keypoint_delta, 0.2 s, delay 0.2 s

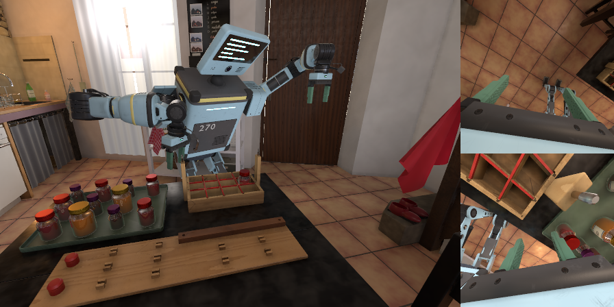R -218 307 757, -14 99 7, -42 0 -91, 56. L 419 93 1022, 0 100 0, -84 0 -55, 110. Base. Camera 1172, 0 33 94, 100 1 0

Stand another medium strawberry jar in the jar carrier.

R427510455491496507486497509 L500500500500500500500500500
